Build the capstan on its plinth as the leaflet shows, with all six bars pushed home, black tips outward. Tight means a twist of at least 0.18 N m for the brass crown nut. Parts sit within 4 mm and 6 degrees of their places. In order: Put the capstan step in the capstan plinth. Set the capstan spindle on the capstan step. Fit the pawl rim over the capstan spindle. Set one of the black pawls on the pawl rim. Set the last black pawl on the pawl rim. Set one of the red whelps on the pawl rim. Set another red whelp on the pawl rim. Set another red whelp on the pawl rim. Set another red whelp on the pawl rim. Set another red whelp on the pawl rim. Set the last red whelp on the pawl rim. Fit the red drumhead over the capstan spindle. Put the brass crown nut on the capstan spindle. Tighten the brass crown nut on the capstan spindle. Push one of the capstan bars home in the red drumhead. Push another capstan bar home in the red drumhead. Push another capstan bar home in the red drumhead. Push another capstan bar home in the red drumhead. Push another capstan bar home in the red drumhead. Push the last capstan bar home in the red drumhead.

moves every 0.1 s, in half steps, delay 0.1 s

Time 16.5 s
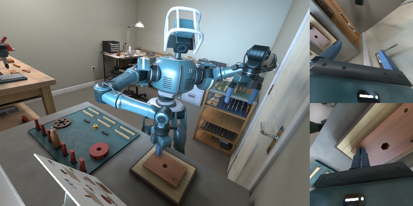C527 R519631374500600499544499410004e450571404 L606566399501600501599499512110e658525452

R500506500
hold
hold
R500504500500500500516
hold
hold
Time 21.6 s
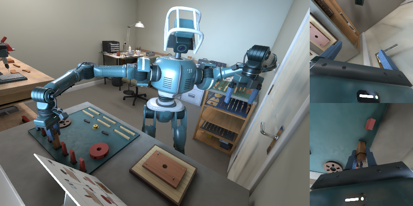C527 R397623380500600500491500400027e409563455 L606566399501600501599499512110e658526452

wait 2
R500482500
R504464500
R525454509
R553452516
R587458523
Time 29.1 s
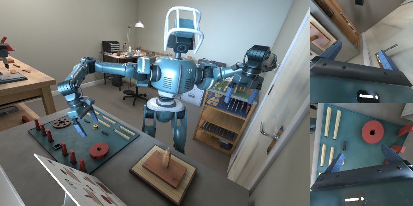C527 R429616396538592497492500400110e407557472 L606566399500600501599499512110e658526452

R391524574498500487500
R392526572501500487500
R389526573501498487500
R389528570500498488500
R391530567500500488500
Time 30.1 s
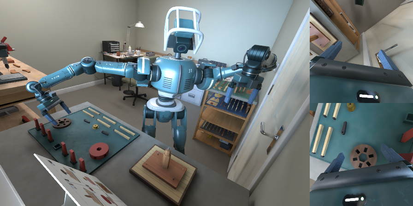C527 R379631426557582495491500400110e407561468 L606566399501600501599499512110e658526452

hold
hold
R501502498
hold
R499510497500498500500
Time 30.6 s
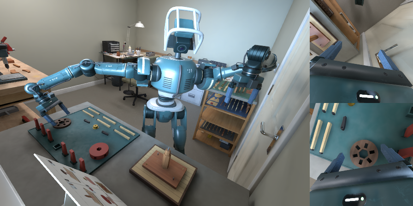C527 R378632427557582495491500400110e407562467 L606566399501600501599499512110e658526452

R500520496500496500500
R500528496
R501530498
R499522502
hold
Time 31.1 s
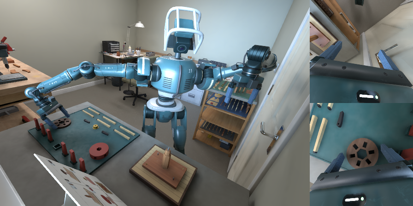C527 R378637426557582496493500400110e408564463 L606566399501600501599499512110e658526452

hold
R500500500500500500460
R500500500500500500460
R500500500500500500460
R500500500500500500460
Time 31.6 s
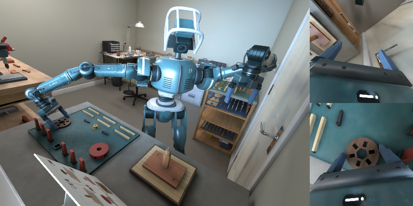C527 R378638426557582496493500400094e408565462 L606566399501600501599499512110e658526452

R500500500500500500490
R500500500500500500490
R500500500500500500490
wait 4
R509484496
R523466489
R550450472
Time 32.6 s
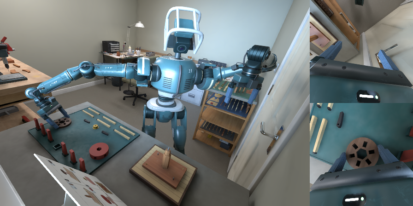C527 R380635425557582496493500400093e407562466 L606566399501600501599499512110e658526452

R577442458e497472569
R596440447e502482562
R607444437
R613450431
R615454428
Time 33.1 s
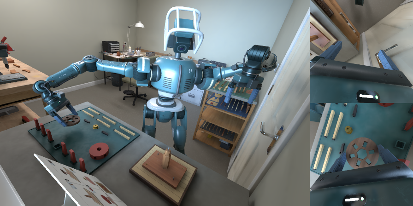C527 R405620411557582496493500400093e407557478 L606566399501600501599499512110e658526452

R614456425
R616458423
R616460423
R616462423498502499500
R616462423
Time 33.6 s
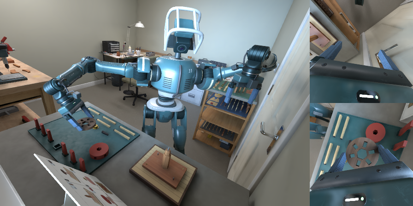C527 R435609392557582496493500400093e407559469 L606566399501600501599499512110e658526452

R614464425
R615464428
R617464431
R620464435e526508408
R620466438e532502407
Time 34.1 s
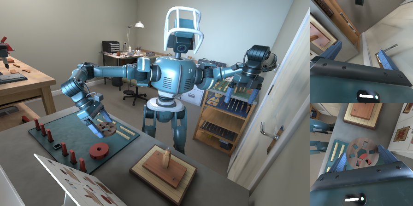C527 R466600374557582496493500400093e411563447 L606566399501600501599499512110e658525452

R625466443e540496405
R626468448e549502408
R630468453e556498410
R634476463e562496414
R636488471e564494422
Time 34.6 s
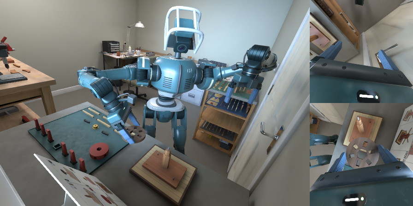C527 R499592361556582496493500400093e425563423 L606566399501600501599499512110e658525452

R636500478499502497500e570498428
R623526487e565508441
R602550495e551518459
R564560499e530522478
R528554501
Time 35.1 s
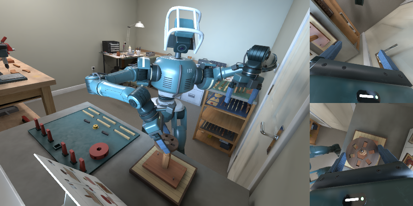C527 R528599358557582496492500400093e440565409 L606566399501600501599499512110e658525452

R506534501
R499514502
hold
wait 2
R500502500
R500504500
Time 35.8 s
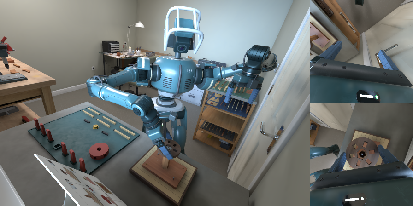C527 R529604358557582495492500400093e440567409 L606566399501600501599499512110e658525452

R500508500
R500510500
R500512500502498501500
R497512501
R499512502
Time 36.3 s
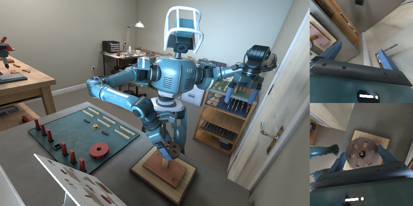C527 R529606358557582496492501400093e440568409 L606566399501600501599499512110e658525452

R497510501
R500510500
R500510500
R500512500
R500512500502500501500
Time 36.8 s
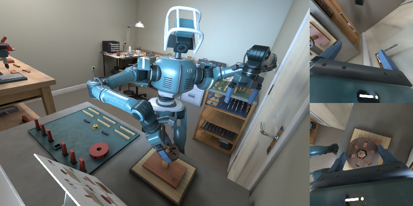C527 R529609358557582497493501400093e440569410 L606566399501600501599499512110e658525452

R500512500
R500510500
R498510499
R500510500
R500510500
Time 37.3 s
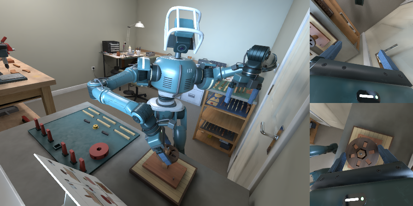C527 R529612358556583497493502400093e441570409 L606566399501600501599499512110e658525452

R500506500
R500504500
hold
hold
hold
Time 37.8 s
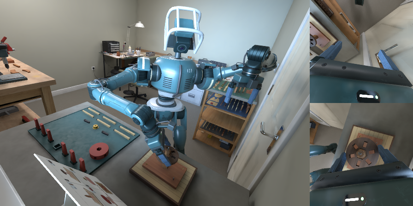C527 R529613358556583497493502400093e441571410 L606566399501600501599499512110e658525452

R500514500
R499532502
R499552502
R500560500
R500556500
R500544500
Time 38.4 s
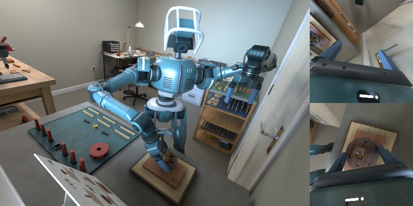C527 R529624358556583497493502400093e441576410 L606566399501600501599499512110e658525452

R500532500
R500522500
R500512500
hold
hold
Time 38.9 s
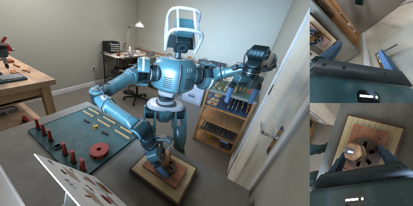C527 R529630358557582496493501400093e442578410 L606566399501600500599499512110e658525452

R500500500500500500500
hold
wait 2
R500500500500500500517
hold
hold
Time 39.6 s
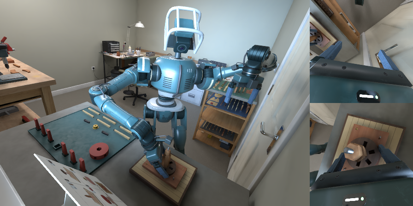C527 R529630358557582496493501400103e442578410 L606566399501600501599499512110e658525452

hold
hold
hold
R497486501502500501500
R492468505
R476446516500504504500
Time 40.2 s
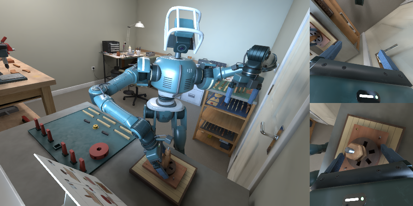C527 R528628358556583497493501400110e442578410 L606566399501600501599499512110e658525452

R453438530500508507500
R424448547503514511500
R403470562503516514500
R391492569502518515500
R390504571504518517460
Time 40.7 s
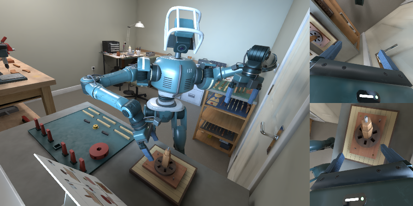C527 R508617371547588491480500402110e424569425 L606566399500600501599499512110e658525452

R389514573507518516460
R388518572507518516460
R388520572505518515460
R388520574507520516460
R389522573507520516460
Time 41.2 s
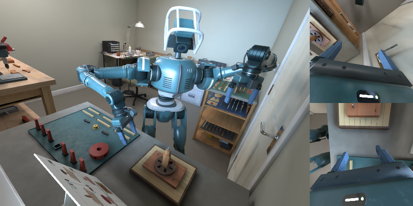C527 R478621390532594488463500407074e410564452 L606566399500600501599499512110e658525452

R389522573507518516460
R389524573507518516463
R390526571509518515500e497478599
R397530568508518514500
R407534560507516511500
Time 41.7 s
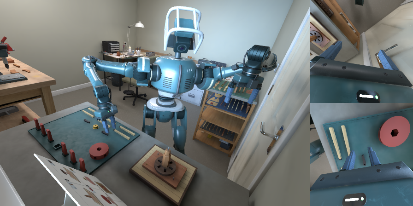C527 R450628408518598489448500415029e407557480 L606566399500600501599499512110e658525452

R433534543506510509500
R462528524504506505500
R485516509
R495506504
hold
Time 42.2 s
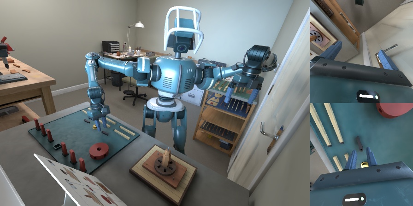C527 R440634414513599491443500418028e408554486 L606566399501600501599499512110e658525452

hold
R500510500502500501500
R500520500
R500524500
R500522500
R500514500
